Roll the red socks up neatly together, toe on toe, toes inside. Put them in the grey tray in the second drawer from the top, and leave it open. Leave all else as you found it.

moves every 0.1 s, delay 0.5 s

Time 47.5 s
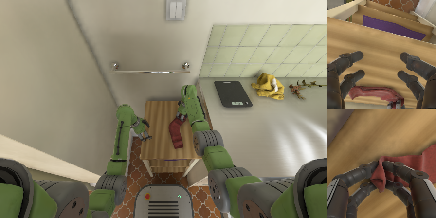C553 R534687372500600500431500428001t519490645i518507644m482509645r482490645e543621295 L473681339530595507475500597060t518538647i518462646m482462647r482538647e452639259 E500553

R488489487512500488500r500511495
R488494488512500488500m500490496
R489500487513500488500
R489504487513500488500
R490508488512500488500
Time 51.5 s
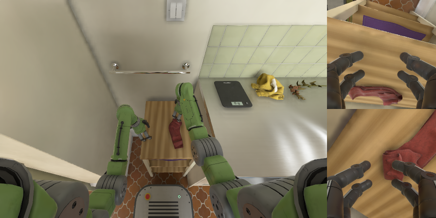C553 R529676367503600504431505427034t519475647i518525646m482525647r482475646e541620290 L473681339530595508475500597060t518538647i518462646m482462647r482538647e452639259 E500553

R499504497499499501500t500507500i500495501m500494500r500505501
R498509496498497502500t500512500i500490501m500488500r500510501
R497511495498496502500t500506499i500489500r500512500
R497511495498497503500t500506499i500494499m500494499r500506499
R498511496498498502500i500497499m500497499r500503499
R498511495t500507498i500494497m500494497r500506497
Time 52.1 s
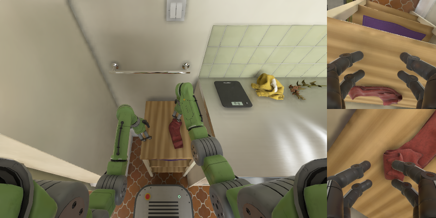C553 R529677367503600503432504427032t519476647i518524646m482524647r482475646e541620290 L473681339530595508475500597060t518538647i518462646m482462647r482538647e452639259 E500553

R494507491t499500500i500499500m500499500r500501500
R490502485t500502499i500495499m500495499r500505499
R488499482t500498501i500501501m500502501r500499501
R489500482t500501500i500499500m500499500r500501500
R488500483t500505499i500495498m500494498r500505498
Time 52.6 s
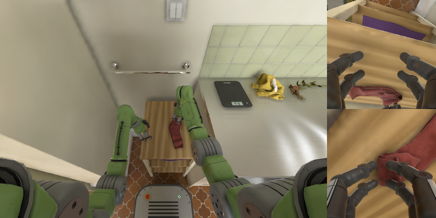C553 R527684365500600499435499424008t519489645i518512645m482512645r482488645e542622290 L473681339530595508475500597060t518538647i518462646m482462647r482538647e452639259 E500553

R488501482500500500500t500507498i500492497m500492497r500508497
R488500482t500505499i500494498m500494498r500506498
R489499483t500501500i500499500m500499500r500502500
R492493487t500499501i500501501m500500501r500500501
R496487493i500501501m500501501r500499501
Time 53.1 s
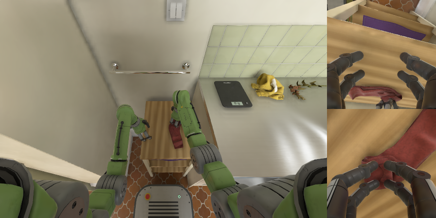C553 R522684358500600500435500424006t518489646i518511645m482510645r482489645e541625283 L473681339530595508475500597060t518538647i518462646m482462647r482538647e452639260 E500553

R506482510498500502500t500495501i500505501m500504501r500495501
R517482527496500503500t500489501i500512502m500512501r500488501
R524487539495500504500t500485501i500516502m500516502r500484502
R525493540496500504500t500488500i500513501m500514501r500487501
R517497526498500503500t500493500
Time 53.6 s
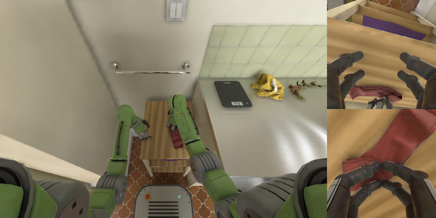C553 R517681351500600500435500424000t518492646i518508645m482507645r482492645e540626277 L473681339530595508475500597060t518538647i518462646m482462647r482538647e452639260 E500553

hold
hold
hold
hold
hold
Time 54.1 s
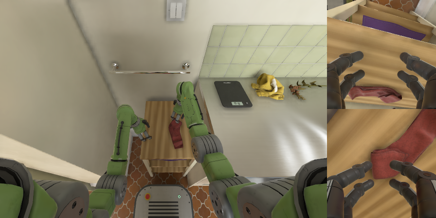C553 R526676366494600493435491424032t518476646i518523647m482524647r482476647e542617294 L473681339530595507475500597060t518538647i518462646m482462647r482538647e452639259 E500553

R500508500496500503500t500501500i500499500m500499500r500501500
R500517499493500506500
R501521499491500507500
R501521499492500507500
R500519499495500505500
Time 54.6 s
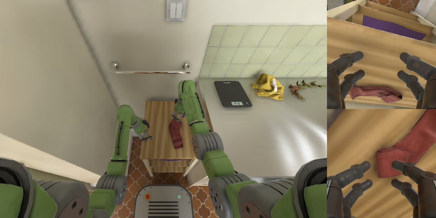C553 R526676367494600494435491424034t518475647i518525646m482525647r482475647e542618294 L473681339530595508475500597060t518538647i518462646m482462647r482538647e452639259 E500553

R500517498t500503500i500498500m500497500r500502500
R499510498500500501500t500503499i500496499m500495499r500505499
R499503497499500502500t500502500i500498500m500498500r500502500
R498503496498500502500m500498500r500501500
R498502496498500502500t500503500i500494499m500494499r500505499
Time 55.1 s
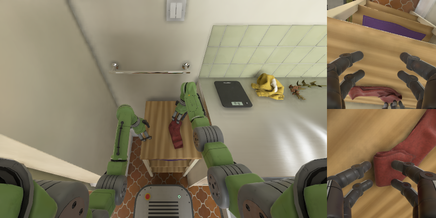C553 R526686366484597481437475427032t518476647i518524646m482524647r482476647e544616302 L473681339530595508475500597060t518538647i518462646m482462647r482538647e452639259 E500553

R498503495497500503500t500507499i500489497m500489497r500511497
R498503495496500504500t500508498i500487496m500487496r500513496
R498502496495500504500t500507498i500489496m500489496r500511496
R498501497495500504500t500505499i500492498m500492498r500507498
R499501497494500505500m500493498r500506499
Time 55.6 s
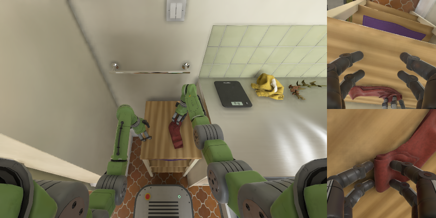C553 R526688366482596479438472427024t518481646i518520646m482520646r482480646e544616303 L473681339530595508475500597060t518538647i518462646m482462647r482538647e452639259 E500553

R499500497495499506500t500504500i500494499
R499497496503497504500t500504499m500492497r500507498
R499494495512494501500i500493498r500508498
R499491492517493500500t500505498i500492497m500491497
R498488492518493499500r500508497
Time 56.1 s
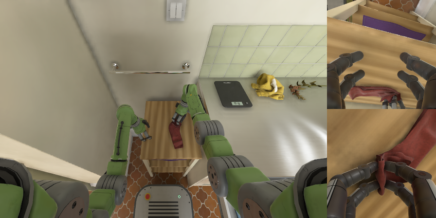C553 R524689364475592471440462430005t518489644i518510644m482510644r482490644e546613308 L473681339530595508475500597060t518538647i518462646m482462647r482538647e452639259 E500553

R498487492519495499500r500508497
R498486493519496498500
R499486492519496498500t500506498e500514459 Le500501501
R499485492519496498500
R498486490519497498500
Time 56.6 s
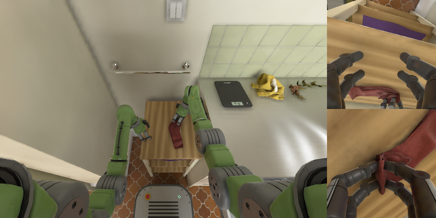C553 R524686362475596485448473419004t518489645i518509644m482510645r482490645e546621295 L473681339530595508475500597060t518538647i518462646m482462647r482538647e452639259 E500553

R498487490519498498500i500492497m500490496r500509496
R498488489519499498500
R498488490519499498500
R498489489519500497500
R498490489519500497500
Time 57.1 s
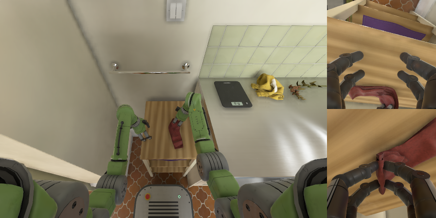C553 R523680360478596516453504412004t518490645i518509644m482510645r482490645e547629274 L473682339530595508475500597060t518538647i518462646m482462647r482538647e452640260 E500553

R498491489519500497500
R498492490519500496500
R498496489519501495500
R497498489518500495500
R497501486514496494500
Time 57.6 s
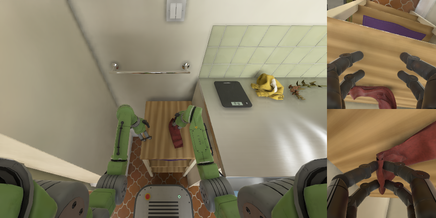C553 R523674356482587547455535418003t518489645i518509644m482510645r482490645e549635252 L473682339530595507475500597060t518538647i518462646m482462647r482538647e452640260 E500553

R497503485509492493500
R497510484505489490500
R497516486503489487500
R497519488503490485500
R497518490503491484500
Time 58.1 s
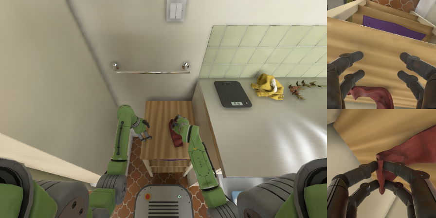C553 R521671350487569571462563432003t518489645i518508644m482509644r482490645e553638235 L473682340530595508475500597060t518538647i518462646m482462647r482538647e452640260 E500553

R497517490503491483500
R497515491503492484500m500491497
R498510494501495490500t500501499i500499499m500497499r500503498
R500504497498498496500t500491501i500510502m500509501r500491501
R500499499494500499500t500484502i500518503m500517502r500484502
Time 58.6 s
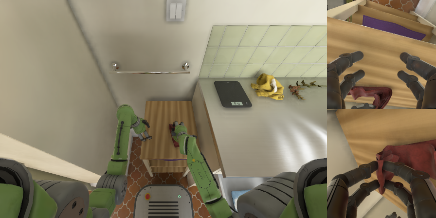C553 R520679344491568573491572432003t519489645i518508644m482509644r482490645e557638229 L473682340530595508475500597060t518538647i518462646m482462647r482538647e452640260 E500553

R500498499489500499500t500485501i500518502m500518502r500483502
R500498498486500499500i500511501m500512501r500489501
R501498497484500499500t500497500m500505500
R500498496482500499500
R500496496482500499500
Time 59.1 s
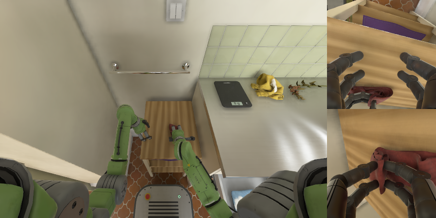C553 R520683343495570571505571430019t519481646i518516646m482516646r482483646e558638229 L473682340530595508475500597060t518538647i518462646m482462647r482538647e452640260 E500553

R500497496485500499500
R500497495487500500500
R500498495489500499500
R501497495491500499500
R501495495492500499500
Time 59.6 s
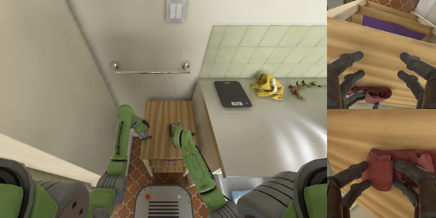C553 R520683341497587549506549413039t519472647i518527647m482528647r482472647e552636239 L473682340530595508475500597060t518538647i518462646m482462647r482538647e452640260 E500553

R501492495492501500500
R500488495490500499500
R500484497489501499500t500503500i500498500m500497500r500503500
R500480503489506500500t500504499i500495499m500495499r500505499
R500480507490510501500t500502500i500498500m500498500r500502500
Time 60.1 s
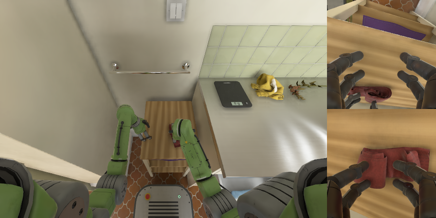C553 R520682338497595533507533406039t519472647i518527647m482528646r482472647e549634246 L473682340530595508475500597060t518538647i518462646m482462647r482538647e452640260 E500553

R499487506494508501500
R500494502
hold
hold
R500500499
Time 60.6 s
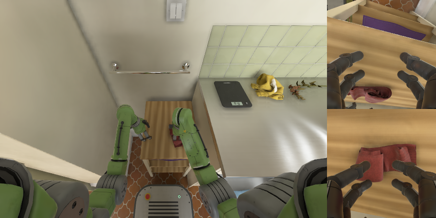C553 R520674338499599516500516401033t519476646i518524646m482524646r482476646e546629257 L473682340530595508475500597060t518538647i518462646m482462647r482538647e452640260 E500553

hold
hold
hold
R500499498
hold
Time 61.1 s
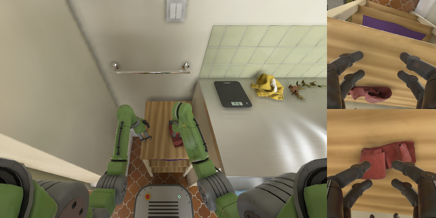C553 R520672338499599514497514401034t519475647i518525646m482525646r482475647e545628259 L473682340530595508475500597060t518538647i518462646m482462647r482538647e452640260 E500553

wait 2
R499497509495506501500
R499495518491511501500
R499496524490514501500
R500501523490514501500
R501505522490515502500
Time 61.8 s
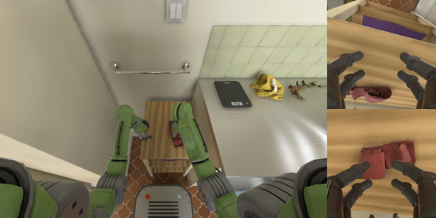C553 R520672338499599514497514401034t519475647i518525646m482525646r482475647e545628258 L473682340530595508475500597060t518538647i518462646m482462647r482538647e452640260 E500553

R502507519491513502500
R502505511495508501500
R501502503
R501500499500501500500
hold
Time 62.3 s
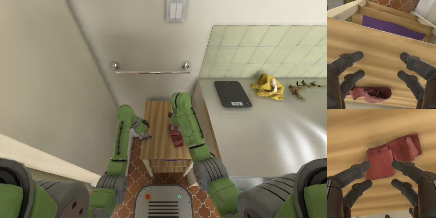C553 R520673348498600497474496403034t519475647i518525646m482525646r482475647e541622277 L473682339530595508475500597060t518538647i518462646m482462647r482538647e452640259 E500553

hold
hold
hold
R500499499
R500498499
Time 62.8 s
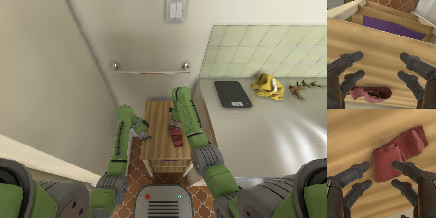C553 R520674351497600491467491406034t519475647i518525646m482525646r482475647e541621282 L473682339530595508475500597060t518538647i518462646m482462647r482538647e452640259 E500553

hold
hold
hold
R499511501496500502500t500502499i500497499m500497499r500503499
R498521503492501503500t500506498i500492498m500492498r500508498
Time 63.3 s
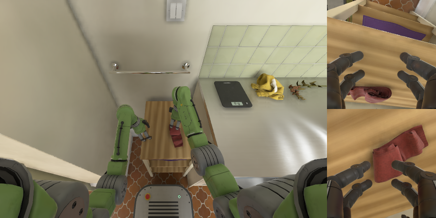C553 R520674351497600492467491406034t519475647i518525646m482525646r482475647e541621282 L473682339530595508475500597060t518538647i518462646m482462647r482538647e452640259 E500553

R499527505489501504500t500502500i500498500m500498500r500502500
R499526505490501504500t500499501i500502501m500502501r500498501
R499523502494501503500
R500518499t500501501i500500501m500500501r500500501
R500510497500500501500t500504499i500495499m500495499r500506499
R500504497499500501500t500502500i500498500m500498500r500502500
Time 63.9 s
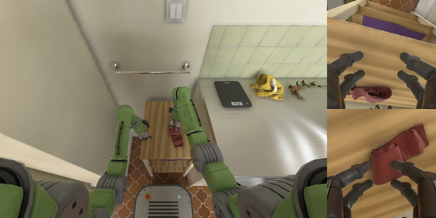C553 R519680352495599484466483407026t519479645i518520645m482521645r482479645e540621289 L473682339530595508475500597060t518538647i518462646m482462647r482538647e452640260 E500553

R500503496498500501500t500502500i500498500m500498500r500502500
R499503496497500501500t500504499i500494499m500494499r500506498
R499503496496500501500t500508498i500489497m500489497r500511496
R499503495495500502500t500509497i500487496m500487496r500513496
R500502496495500502500t500507498
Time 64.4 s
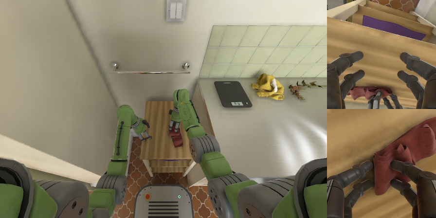C553 R519688353491597476467474409025t519479646i518521646m482521646r482480646e540621293 L473681339530595508475500597060t518538647i518462646m482462647r482538647e452640260 E500553

R500502496495500502500t500506498i500490497m500491497r500507498
R500503496493500503500
R500502496493499503500r500506499
R500499495502496503500t500505499i500492498r500506498
R501495493512494503500m500493498
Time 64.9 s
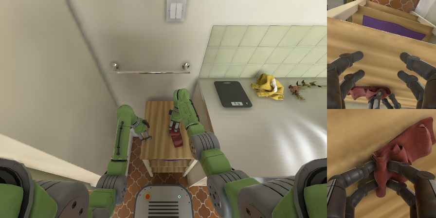C553 R518689351488594469467467412011t519487645i518514644m482513644r482489644e540619296 L473682339530595508475500597060t518538647i518462646m482462647r482538647e452640260 E500553

R501491490518493502500i500491498m500492498r500506498
R502489489519494502500t500506498r500507498
R502488490519495501500i500491497m500492497
R502487490519495501500t500507498m500492497r500508497
R501487490520496501500i500491497m500491497
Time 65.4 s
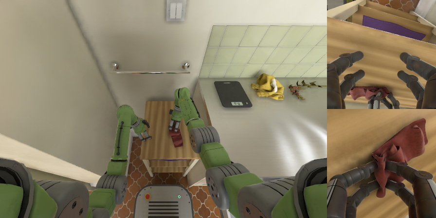C553 R518688350485592465472462412008t519488645i518512644m482512644r482490644e541620294 L473682339530595507475500597060t518538647i518462646m482462647r482538647e452640259 E500553

R502488489520496502500r500508497
R503489488520497502500i500490497r500509497
R503489487519497501500t500508497i500490496m500491496
R502490487520498501500e509506452 Le500501501
R502491487520498501500
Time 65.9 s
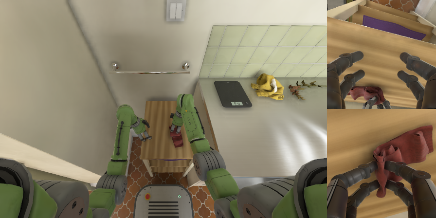C553 R519683347484599496481493402006t519488645i518511645m482511645r482490644e544629272 L473682339530595507475500597060t518538647i518462646m482462647r482538647e452640260 E500553

R503492487520498501500m500490497r500510496
R503494487520498500500
R503496487520498500500
R503499486519498500500i500490496
R504502483515495498500
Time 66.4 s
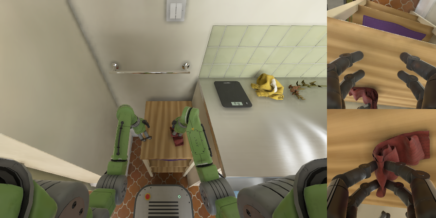C553 R520678342481594529486527405006t519488646i518510645m482510645r482490645e549634248 L473682339530595507475500597060t518538647i518462646m482462647r482538647e452640260 E500553

R504505480510492495500m500491496
R504509481508490492500
R504513483508490490500
R503515484509490489500e512500479
R503513486509491489500r500510496e513502482 Le500499499
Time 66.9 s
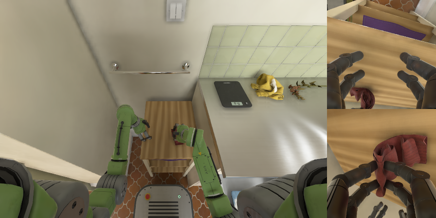C553 R521675336480579557489556418006t519488646i518510645m482509645r482490645e556635225 L473682340530595507475500597060t518538647i518462646m482462647r482538647e452640260 E500553

R502508491505494492500t500497500i500502500m500503500r500499500
R500502496500498496500t500477502i500524503m500524503r500477503
R500500498495500498500t500468502i500538502m500538502r500462502
R500498499490500498500t500470500i500535500m500535500r500464500
R501498499487500497500t500481499i500522499
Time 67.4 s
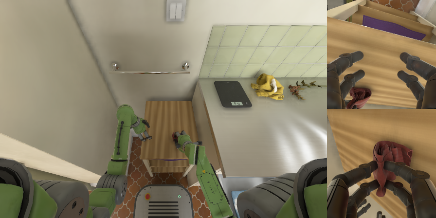C553 R523680328481573565513568427005t519488646i518510645m482509645r482490645e561633214 L473681340530595508475500597060t518538647i518462646m482462647r482538647e452640260 E500553

R501498498485500496500m500509499
R500498497484500496500
R500498496484500496500r500499500
R501498495486500496500
R501498495489500497500
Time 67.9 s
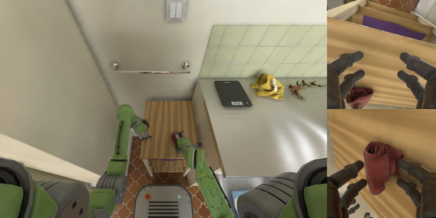C553 R524681326484578560520562424073t519456648i518544647m482544647r482455648e560634218 L473681340530595508475500597060t518538647i518462646m482462647r482538647e452639260 E500553

R501498495491500498500
R501497495492500498500
R501495495493500498500
R501492495493500498500
R501488495491500498500
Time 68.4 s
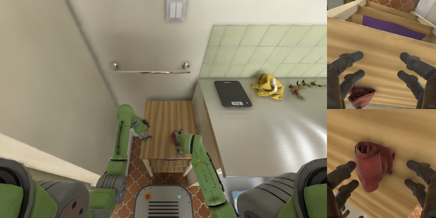C553 R525681324490592537524538411084t519450647i518550647m482550647r482450647e556634229 L473681340530595508475500597060t518538647i518462646m482462647r482538647e452639260 E500553

R501483497490501497500
R499477501491503498500
R497476507493506498500
R496488514494508499500
R495502518494508499500
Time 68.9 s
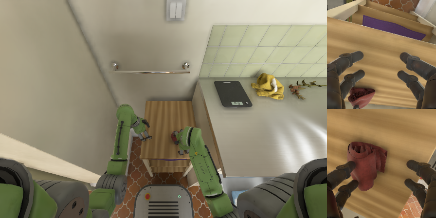C553 R525678321493596526525527407084t519450647i518550647m482550647r482450647e553632235 L473681340530595508475500597060t518538647i518462646m482462647r482538647e452639260 E500553

R496506513496506499500
hold
R500500499
hold
hold
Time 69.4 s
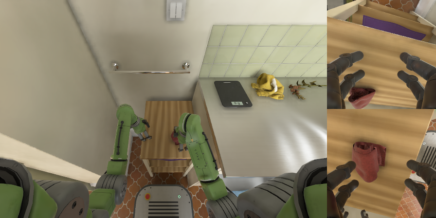C553 R524671325497599512517513402084t519450647i518550647m482550647r482450647e549629248 L473681340530595508475500597060t518538647i518462646m482462647r482538647e452639260 E500553

hold
R499500500
R498500501 L498500500500499500500 B499500498
R497500502500499500500 L497499500 B498500496
R496499502 L495499501500499500500 B497500495
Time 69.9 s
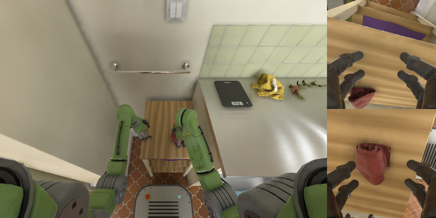C553 R523672327499599510513510401084t519450647i518550647m482550647r482450647e548629250 L473681340530595508475500597060t518538647i518462646m482462647r482538647e452639260 E500553

R495499503501498500500 L494499501500499500500 B497500493
R494500505500498500500 L492500501500498500500 B496500491
R492500506500498500500 L491500502500498500500 B495500489
R490499507500497501500 L490500503500497500500 B494500488
R489499507500497501500 L488499502501497500500 B493500486
